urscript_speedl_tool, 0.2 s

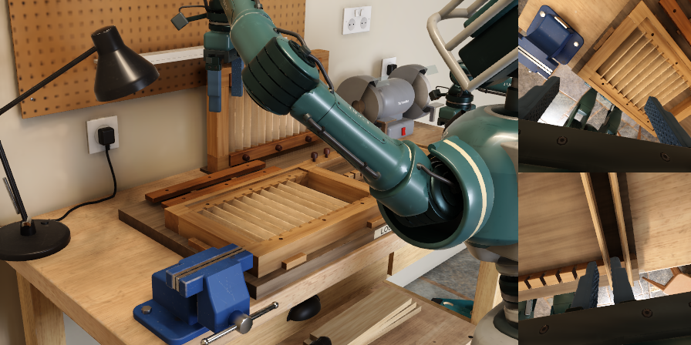R 524 525 1570, -1 100 -1, 72 1 69, 17. L -54 274 1099, 0 100 0, 28 0 96, 110. Base. Camera 621, 1 36 93, 100 -2 0

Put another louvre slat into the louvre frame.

speedl(in_tool([-0.001, 0.006, 0.067, -0.03, -0.01, 0.00]), a=5) # right
rq_move(216) # right
speedl(in_tool([0.000, 0.000, 0.000, 0.00, 0.00, 0.00]), a=5) # left
rq_move(0) # left
set_base([0.000, 0.000, 0.00])
